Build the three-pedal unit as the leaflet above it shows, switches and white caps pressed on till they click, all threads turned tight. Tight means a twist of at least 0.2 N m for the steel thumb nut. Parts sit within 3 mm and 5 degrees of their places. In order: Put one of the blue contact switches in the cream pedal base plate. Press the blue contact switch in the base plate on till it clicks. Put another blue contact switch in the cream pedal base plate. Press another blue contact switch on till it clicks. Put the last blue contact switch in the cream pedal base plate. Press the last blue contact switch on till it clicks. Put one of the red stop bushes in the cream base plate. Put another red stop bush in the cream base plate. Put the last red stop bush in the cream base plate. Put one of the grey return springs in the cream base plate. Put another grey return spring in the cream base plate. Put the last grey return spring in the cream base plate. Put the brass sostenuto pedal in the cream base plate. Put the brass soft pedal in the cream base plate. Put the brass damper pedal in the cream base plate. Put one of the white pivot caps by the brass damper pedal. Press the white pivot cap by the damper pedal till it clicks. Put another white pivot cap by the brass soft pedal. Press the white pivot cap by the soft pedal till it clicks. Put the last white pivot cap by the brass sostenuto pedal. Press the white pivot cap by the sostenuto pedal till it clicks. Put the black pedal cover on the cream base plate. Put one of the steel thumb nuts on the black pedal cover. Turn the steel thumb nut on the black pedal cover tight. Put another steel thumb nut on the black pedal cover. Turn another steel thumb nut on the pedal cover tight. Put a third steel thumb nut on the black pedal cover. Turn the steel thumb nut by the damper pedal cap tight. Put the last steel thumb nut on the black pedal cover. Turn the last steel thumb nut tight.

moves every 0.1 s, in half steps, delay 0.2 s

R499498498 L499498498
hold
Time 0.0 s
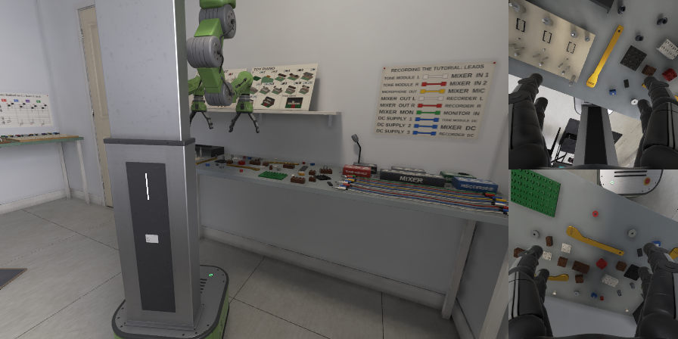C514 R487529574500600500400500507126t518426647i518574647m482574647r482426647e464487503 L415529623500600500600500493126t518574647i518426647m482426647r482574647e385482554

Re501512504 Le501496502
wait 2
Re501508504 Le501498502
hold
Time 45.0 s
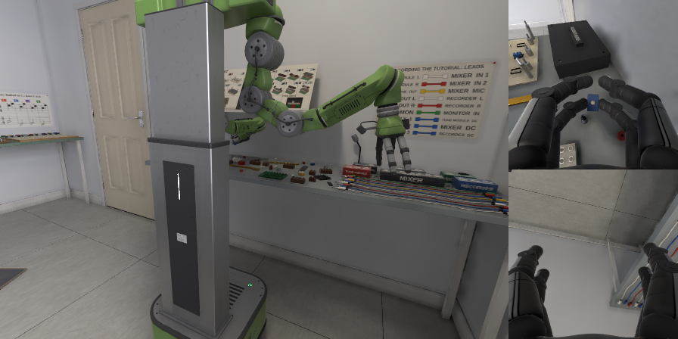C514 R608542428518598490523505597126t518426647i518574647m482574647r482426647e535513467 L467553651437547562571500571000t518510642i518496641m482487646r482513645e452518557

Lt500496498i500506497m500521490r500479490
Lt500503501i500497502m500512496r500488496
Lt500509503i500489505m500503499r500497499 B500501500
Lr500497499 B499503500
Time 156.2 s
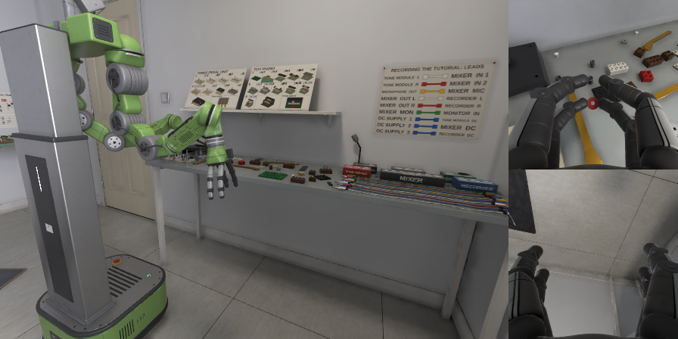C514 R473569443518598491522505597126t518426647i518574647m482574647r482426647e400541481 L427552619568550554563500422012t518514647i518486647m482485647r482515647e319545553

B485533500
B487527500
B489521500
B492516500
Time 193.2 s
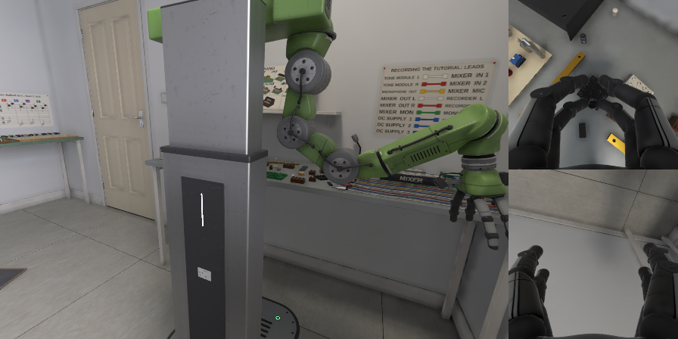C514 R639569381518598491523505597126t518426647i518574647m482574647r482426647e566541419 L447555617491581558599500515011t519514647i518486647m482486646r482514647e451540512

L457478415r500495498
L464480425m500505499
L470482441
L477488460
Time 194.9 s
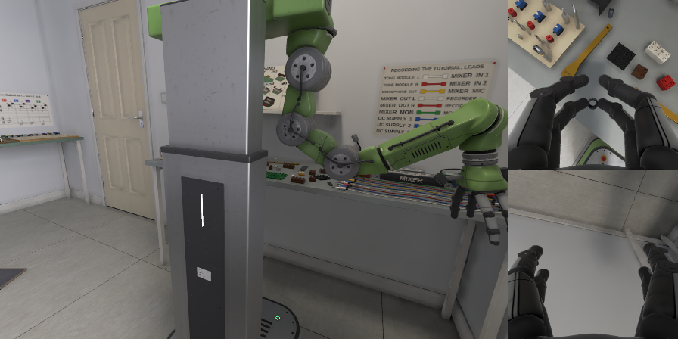C514 R639566381518598491523505597126t518426647i518574647m482574647r482426647e566537419 L433547588491582557599500515011t519514647i518486647m482486647r482514647e448541491

R497464499e502470499 Le502484489
R498472501e500476500 Le502484489
R499478498e500478500 Le502486489
R499478498e500480500 Le502486492
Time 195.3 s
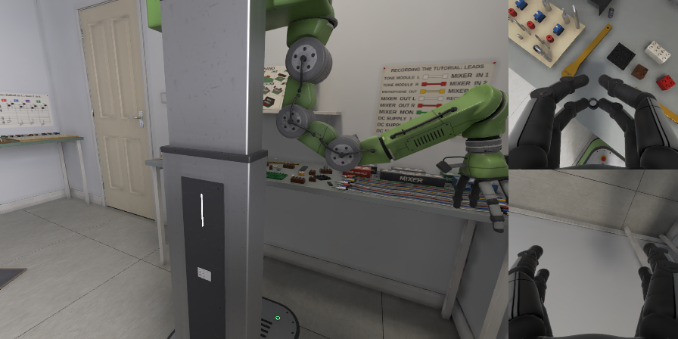C514 R639558381518598491523505597126t518426647i518574647m482574647r482426647e566530419 L433547588491582557599500515011t519514647i518486647m482487646r482515647e448537488

R499480498e500482500 Lr500493497e502488492
R498482501e500484500 Le502488492
R498484501e500484500 Lm500505498e500490493
R499484498e500486500 Lr500493498e501490494
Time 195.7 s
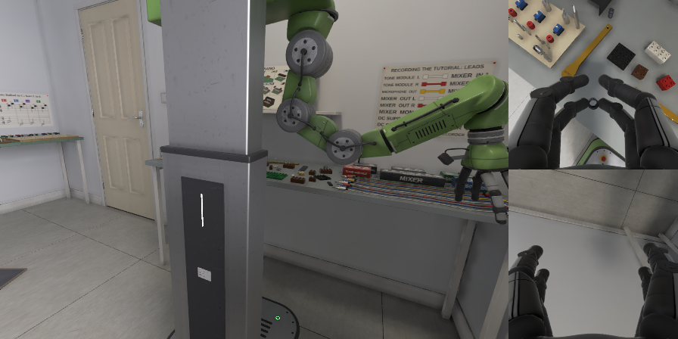C514 R639554381518598491523505597126t518426647i518574647m482574647r482426647e567526419 L433547588491582557599500515011t519514647i518486647m482487646r482514647e448534487

R499486498e499488498 Le501490494
R499486498e500488500 Lr500493498e501492494
R497488499e500490500 Le501492497
R498488501e500490500 Le501494497
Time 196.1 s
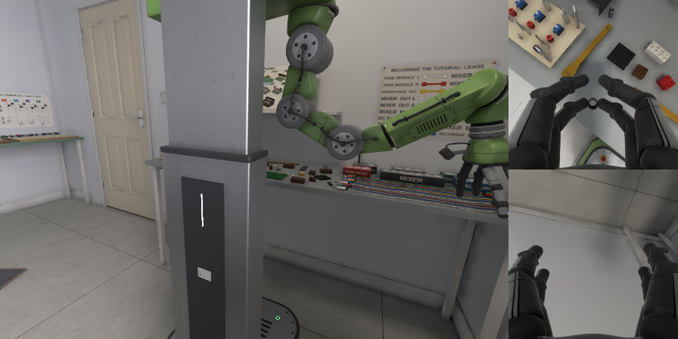C514 R639551381518598491523505597126t518426647i518574647m482574647r482426647e567523419 L433547588491582557599500515011t519514647i518486647m482486646r482514647e449532485

R500490500e500490500 Lr500493498e501494497
R499490498e500492500 Lm500506499e501494497
R499492498e499494498 Le501494497
R497492499e500494500 Le501494497
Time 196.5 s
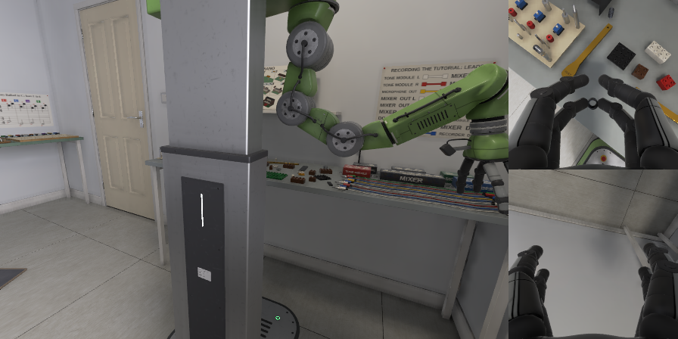C514 R639549381518598491523505597126t518426647i518574647m482574647r482426647e567521419 L433547588491582557599500515011t519514647i518486647m482486646r482514647e449530484

R498492501e498494501 Lm500507498r500493497e501494497
R500492500e500492500 Le501496497
R499494498e500494500 Lm500507497e501496497
R497494499e499496498 Le501496497
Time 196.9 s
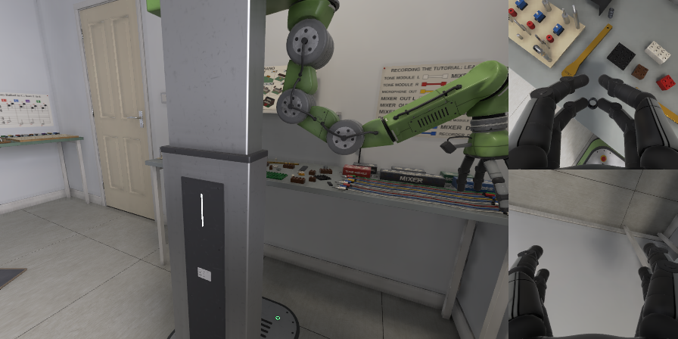C514 R639547381518598491523505597126t518426647i518574647m482574647r482426647e566519419 L433547588491582557599500515011t519514647i518486647m482486647r482513647e449529484

R497494499e499496498 Lm500508497e501496497
R499494498e500494500 Le500496500
R499494498e500494500 Le500496500
R498494501e500496500 Le501496497
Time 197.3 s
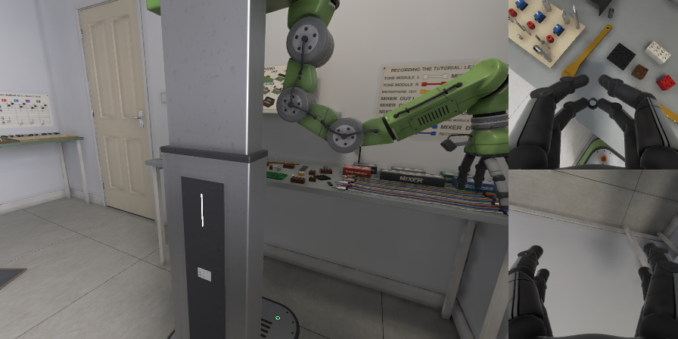C514 R639546381518598491523505597126t518426647i518574647m482574647r482426647e566518419 L433547588491582557599500515011t519514647i518486647m482486647r482513646e449528483

R498494501e500496500 Le501496497
R499494498e498490501 L498498501m500508497r500493498e501488497
R499492498e498488501 Le501486494
hold
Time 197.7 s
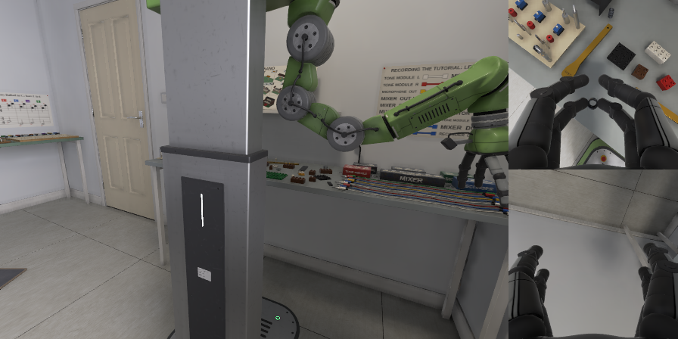C514 R639545381518598491523505597126t518426647i518574647m482574647r482426647e567517419 L433547588491582557599500515011t519514647i518486647m482486647r482513646e449527483

hold
hold
hold
hold
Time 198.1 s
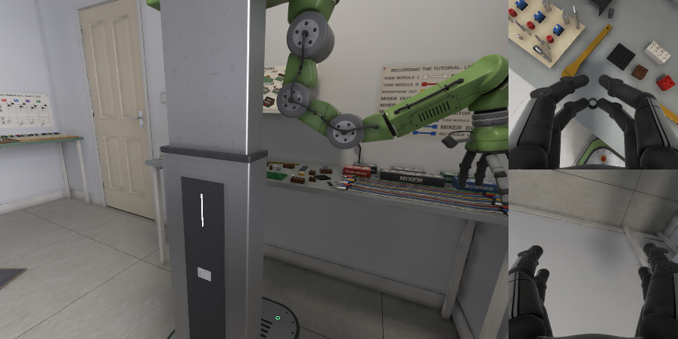C514 R639544381518598491523505597126t518426647i518574647m482574647r482426647e566515419 L433547588491582557599500515011t519514647i518486647m482486647r482514647e449525483

Lr500492497 B500503500
Lm500508497 B501508500
R496496501 B502514500
L494502502 B503520500
B504525500
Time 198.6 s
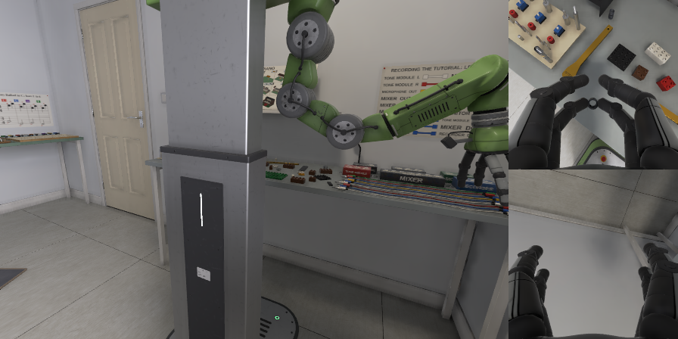C514 R639545381518598491523505597126t518426647i518574647m482574647r482426647e565515420 L432547589491582557599501515011t519514647i518486647m482486647r482514647e448525483

B505530500
B506535500
B507541500
B507545500
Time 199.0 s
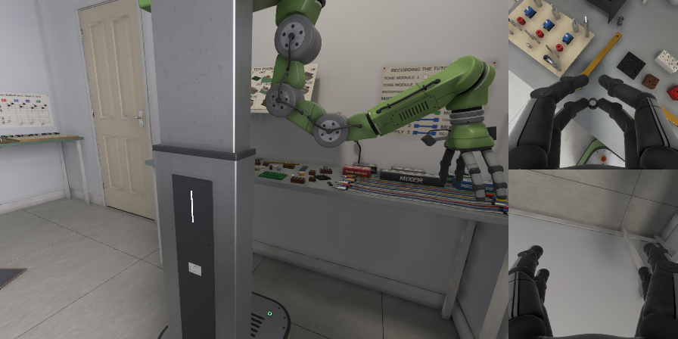C514 R630544387518598491523505597126t518426647i518574647m482574647r482426647e556515426 L423547595491582557599500515011t519514647i518486647m482486647r482514647e439525489

B508549500
B508553500
B509557500
B510560500
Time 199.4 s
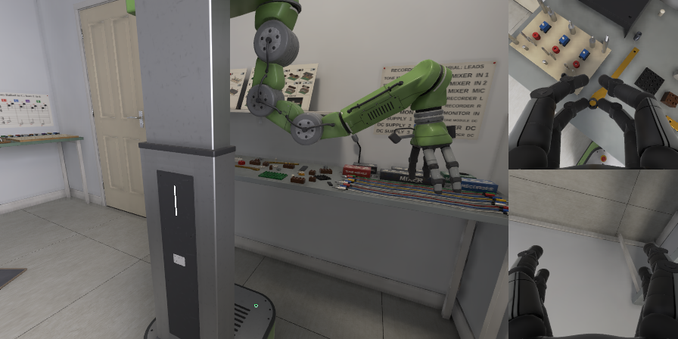C514 R614544398518598491523505597126t518426647i518574647m482574647r482426647e541515436 L407547606491582557599500515011t519514647i518486647m482486647r482514647e423525500

B510563500
Lr500492496 B510567500
B511569500
B512571500
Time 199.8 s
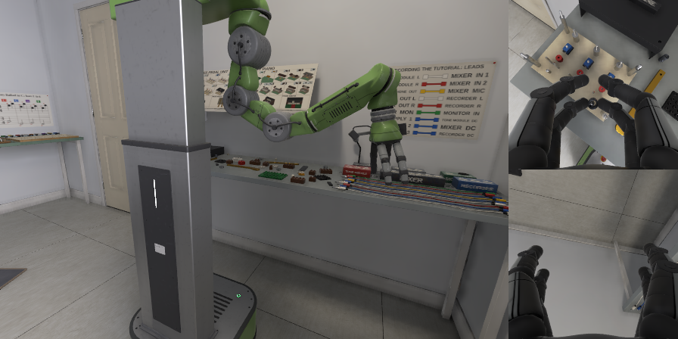C514 R593544413518598491523505597126t518426647i518574647m482574647r482426647e519515451 L386547620491582557599500515011t519514647i518486647m482486647r482514647e402525515

Lr500492497 B512572500
B511573500
B511573500
B512574500
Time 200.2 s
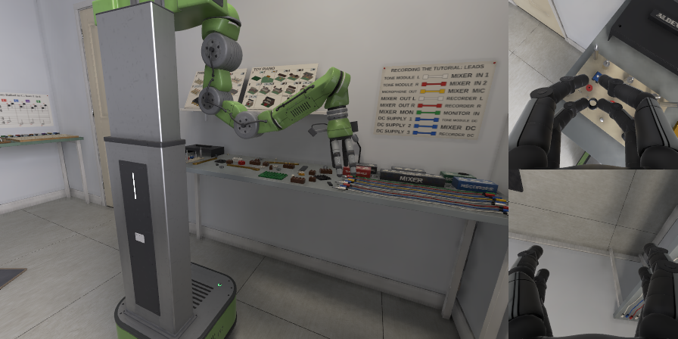C514 R567544430518598491523505597126t518426647i518574647m482574647r482426647e494515469 L360547638491582557599500515011t519514647i518486647m482486647r482514646e377525532

B512574500
Lr500492498 B512574500
B511572500
B511571500
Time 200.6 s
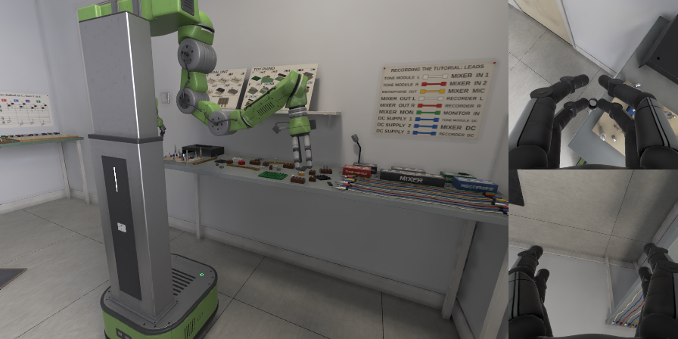C514 R541544448518598491523505597126t518426647i518574647m482574647r482426647e467515487 L334547656491582557599500515011t519514647i518486647m482486647r482514646e350525550

B511569500
Lr500491497 B511567500
B510564500
B510561500
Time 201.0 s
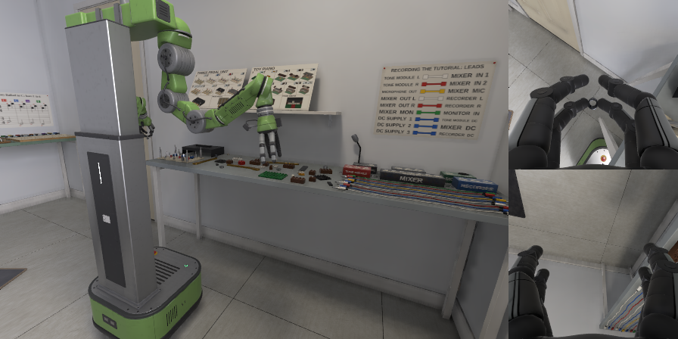C514 R515544466518598490523505597126t518426647i518574647m482574647r482426647e442515504 L308547674491582557599500515011t519514647i518486647m482486647r482514647e325525568

B509557500
B509554500
B508550500
B507546500
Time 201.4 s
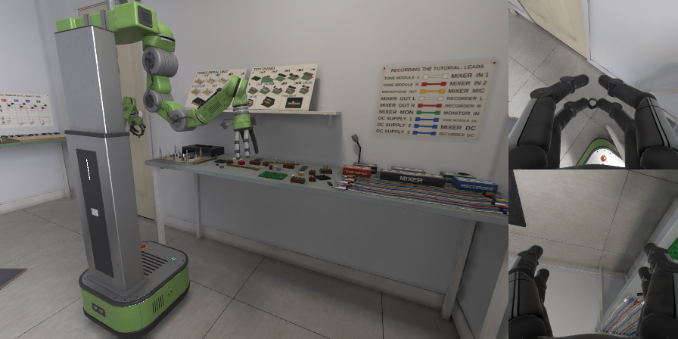C514 R493544482518598490523505597126t518426647i518574647m482574647r482426647e420515519 L286547689491582557599500515011t519514647i518486647m482486647r482514647e303525583

B506541500
B506536500
B505531500
B504526500
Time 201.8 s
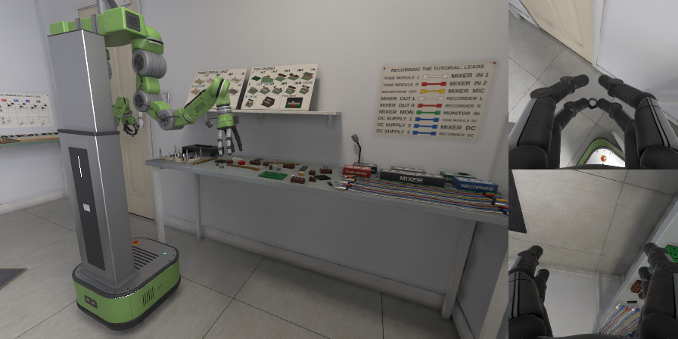C514 R476544493518598490523505597126t518426647i518574647m482574647r482426647e403515531 L269547701491582557599500515011t519514647i518486647m482486647r482514647e286525595

B503521500
B503516500
B502510500
hold
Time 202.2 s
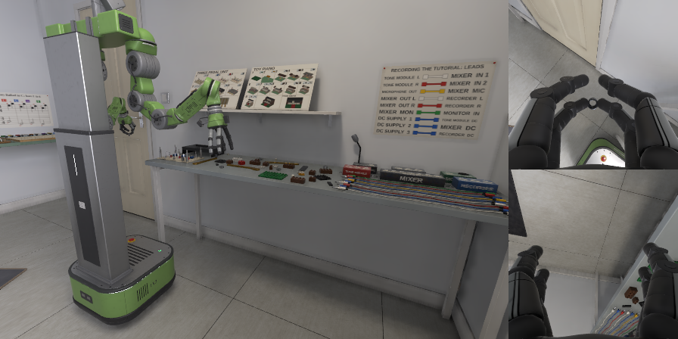C514 R466544500518598490523505597126t518426647i518574647m482574647r482426647e393515538 L259547707491582557599500515011t519514647i518486647m482486647r482514647e276525601

hold
Lm500509496
hold
hold
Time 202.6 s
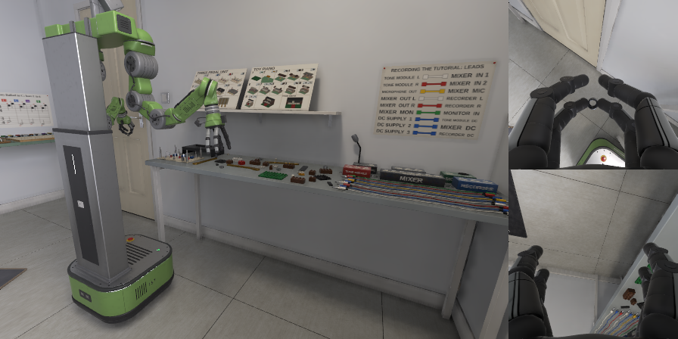C514 R464544501518598490523505597126t518426647i518574647m482574647r482426647e391515539 L257547709491582557599500515011t519514647i518486647m482486647r482514647e274525603

hold
Lm500508497
hold
Lr500491496
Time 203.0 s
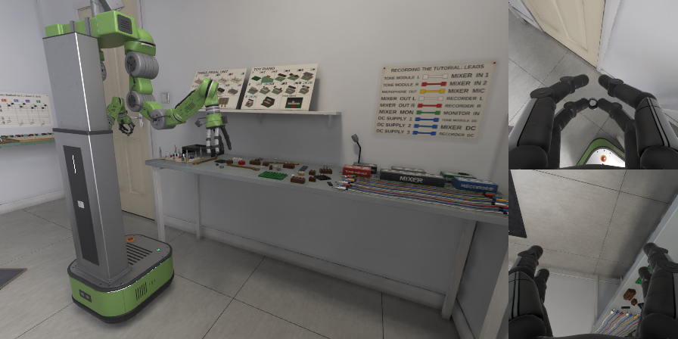C514 R465544501518598491523505597126t518426647i518574647m482574647r482426647e391515539 L258547708491582557599500515011t519514647i518486647m482487646r482514647e274525603

Re497490502 Le501486494
L508500497500502500500
L519500497500506500500
L539504493500510500500m500508498
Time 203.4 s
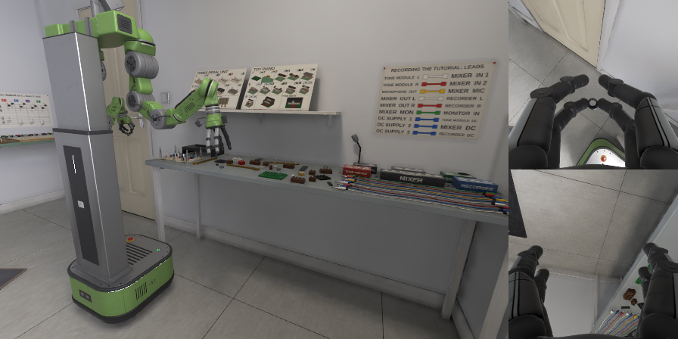C514 R464544501518598491523505597126t518426647i518574647m482574647r482426647e391515539 L258547709491582557599500515011t519514647i518486647m482487646r482514647e274524603

L559500491499516498500
L579502485499522498500r500491497
L594502482497526499500
L601502477497528499500
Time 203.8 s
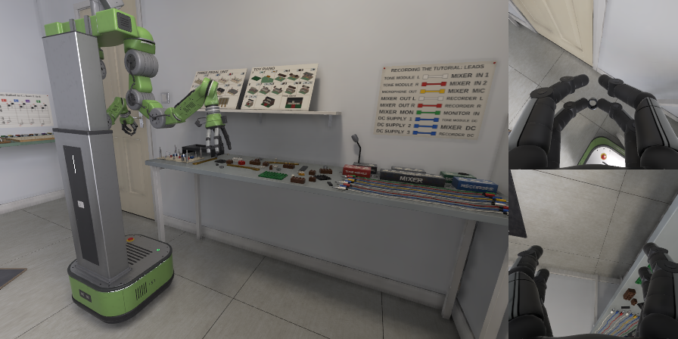C514 R464544501518598491523505597126t518426647i518574647m482574647r482426647e391514539 L266547707495582557600500508011t519514647i518486647m482486647r482513646e275524600

L600502473499528498500
L600504469499530498500m500509497
L597504465497530499500
L597502461497530499500
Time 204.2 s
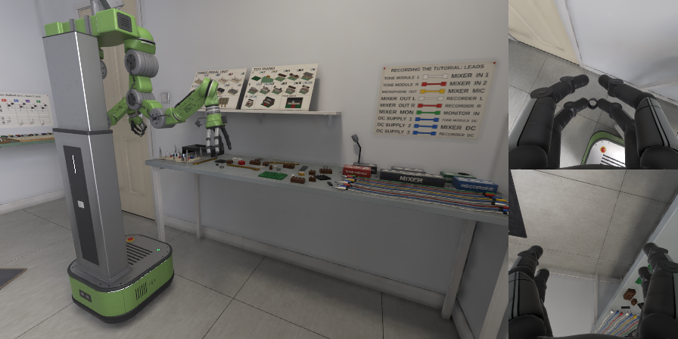C514 R464544501518598491523505597126t518426647i518574647m482574647r482426647e391514539 L288548702506583556599501488011t519514647i518486647m482486647r482513646e275524596

L595502455498530497500
L591504448498530497500
L587504443497532499500m500509496
L585504437497532499500
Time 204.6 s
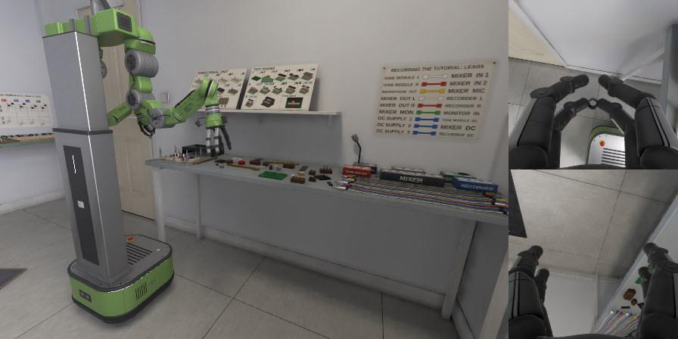C514 R464544501518598491523505597126t518426647i518574647m482574647r482426647e391514539 L309549693517584552595501467011t519514647i518486647m482486647r482513646e274524593

L582502435497532499500
L577502428497532499500
L572502424497532499500
L569502420497532499500
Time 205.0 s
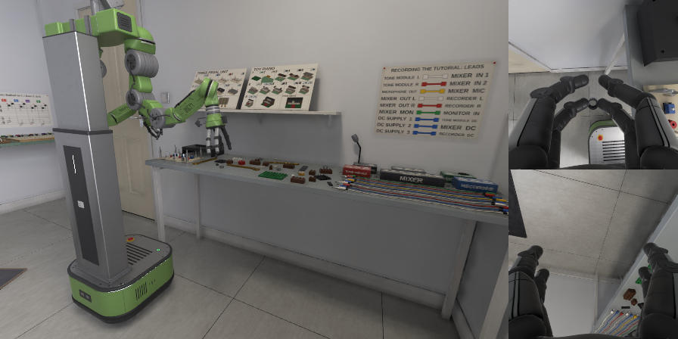C514 R464544501518598491523505597126t518426647i518574647m482574647r482426647e391514539 L328549680527585546585501447011t519514647i518486647m482487646r482514647e272523590

L565504417497532499500
L560504414497534499500
L555504410497534499500
L548506407497534499500
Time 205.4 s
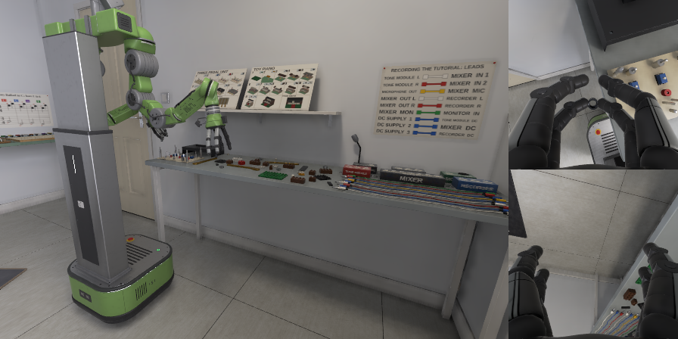C514 R464544501518598491523505597126t518426647i518574647m482574647r482426647e391514539 L343550662536585537571501429011t519514647i518486647m482487646r482514647e268523589

L542508409496532501500m500509497
L533518417496530501500
L526532432497524499500
L515548458499516498500
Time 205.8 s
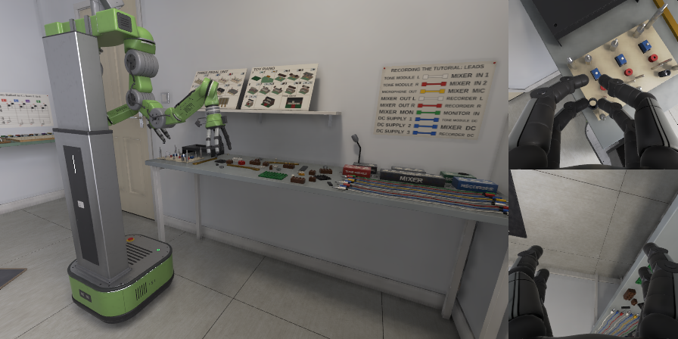C514 R464544501518598491523505597126t518426647i518574647m482574647r482426647e391514539 L354551642543586527552501414011t519514647i518486647m482487646r482514647e264523589

L505554482
L499550496
L497542499
L497530499
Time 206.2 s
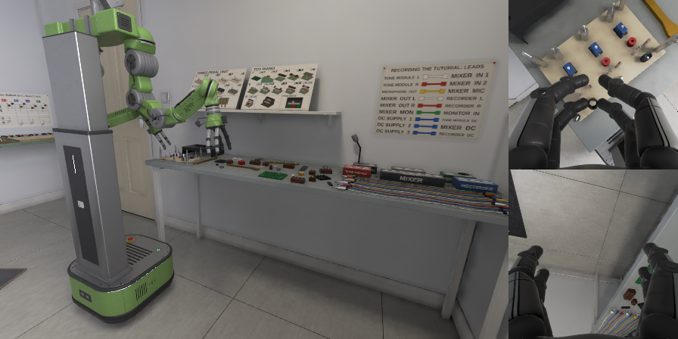C514 R464544501518598491523505597126t518426647i518574647m482574647r482426647e391514539 L358561632546586521541500409011t519514647i518486647m482486646r482514647e260524589

L497522499500500500500
hold
L498504501
L498500501
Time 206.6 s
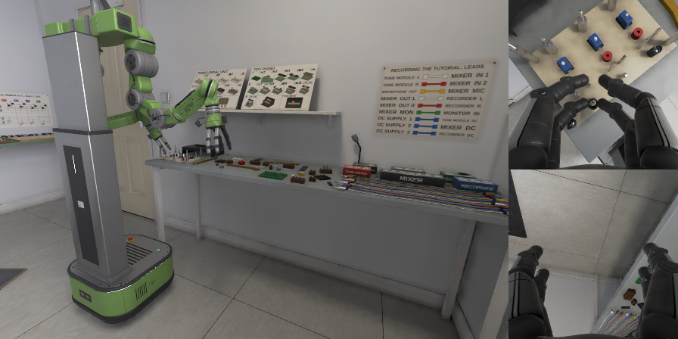C514 R464544501518598491523505597126t518426647i518574647m482574647r482426647e391514539 L358568632546586521541500409011t519514647i518486647m482486646r482514647e259525589

hold
hold
L498502501
L499504503
L499504503
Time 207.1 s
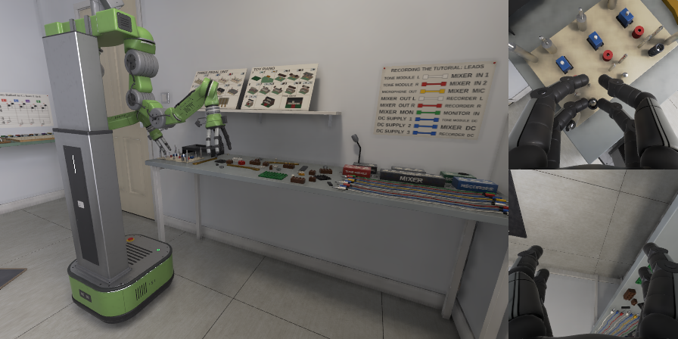C514 R464544501518598491523505597126t518426647i518574647m482574647r482426647e391514539 L358568632546586521541500409011t519514647i518486647m482486646r482514647e259525589

L498502501
L498504501
L498506501
L498508501
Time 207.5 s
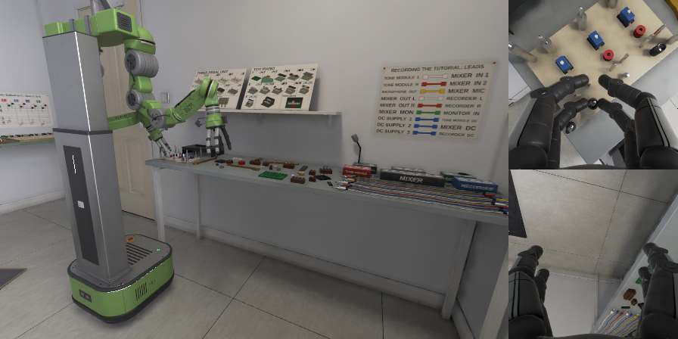C514 R464544501518598491523505597126t518426647i518574647m482574647r482426647e391514539 L358569632546586521541500409011t519514647i518486647m482486646r482514647e259526589

L497510499
L497512499
L497514499
L497510499
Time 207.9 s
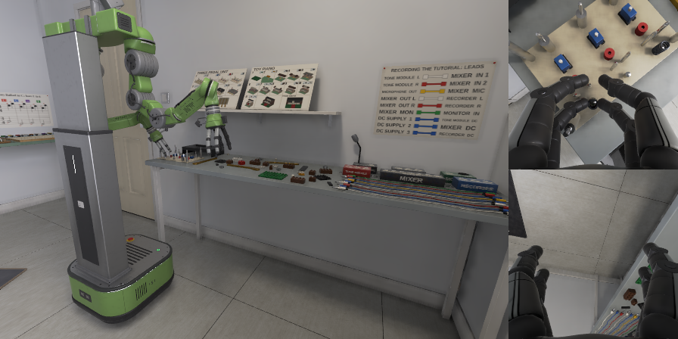C514 R464544501518598491523505597126t518426647i518574647m482574647r482426647e391514539 L358571632546586521541500409011t519514647i518486647m482486646r482514647e259526589

Lm500509498
hold
Lm500509497
Lr500491497
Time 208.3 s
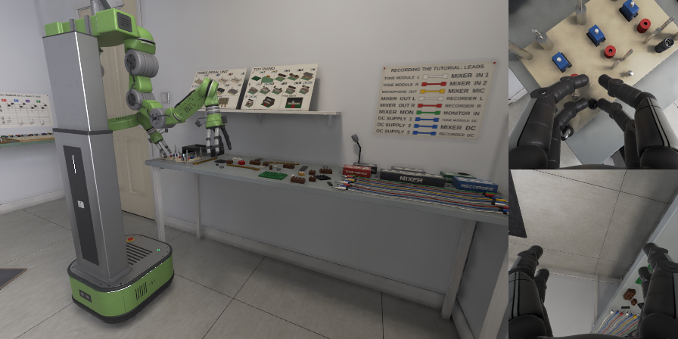C514 R464544501518598491523505597126t518426647i518574647m482574647r482426647e391514539 L358573632546586521541500409011t519514647i518486647m482486647r482513647e259526589

hold
Lt500504500i500496500m500504497r500496498
Lt500506500i500494500m500502497r500498498
Lm500501497r500500498
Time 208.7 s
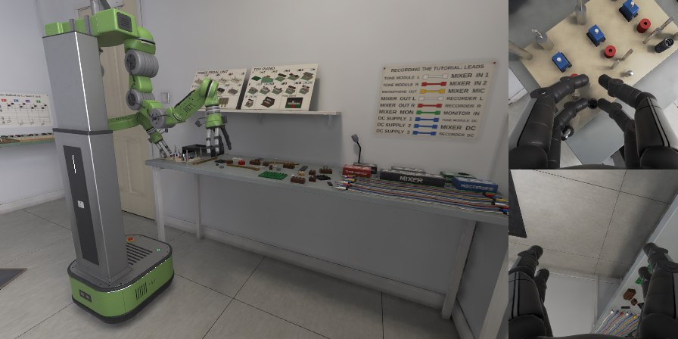C514 R464544501518598491523505597126t518426647i518574647m482574647r482426647e391514539 L358573632546586520541500409012t519514647i518486647m482486647r482513647e259526589

L498500501500500500500m500500498r500500498
Lm500500499r500501499
Lm500499500r500501500
L498496501m500498500r500502500
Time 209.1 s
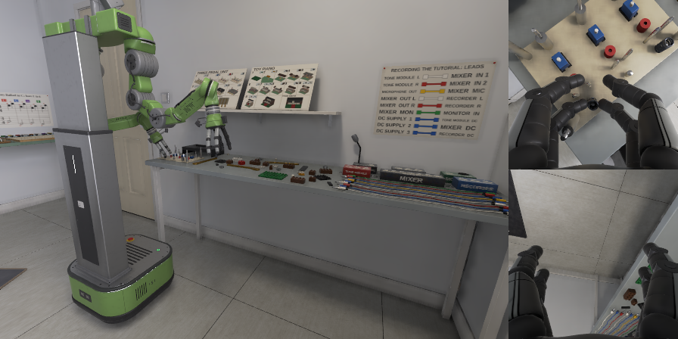C514 R464544501518598491523505597126t518426647i518574647m482574647r482426647e391514539 L358573632546587520541500409023t519520647i518481647m482485645r482515645e259526589

L498490501m500497501r500503501
L497484499m500497502r500503501
L497478499m500497502r500503501
L497476499r500502501
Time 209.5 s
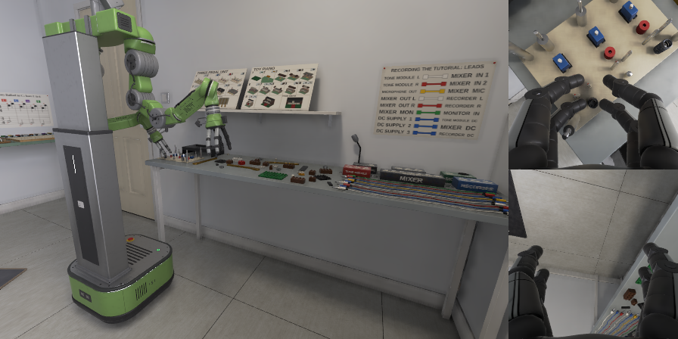C514 R464544501518598491523505597126t518426647i518574647m482574647r482426647e391514539 L358572632546586521541500409023t519520647i518480647m482483645r482517645e259526589

L498478501
L498472501
L498456501
L498442501
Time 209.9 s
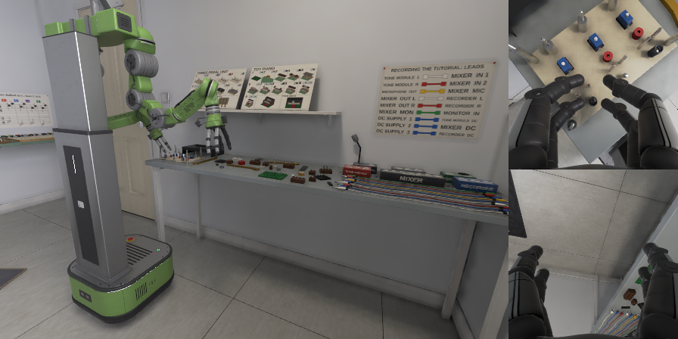C514 R464544501518598491523505597126t518426647i518574647m482574647r482426647e391514539 L358567632546586521541500409023t519520647i518480647m482481647r482520647e260525589

L498436501
L498446501
L500462500
L498480501
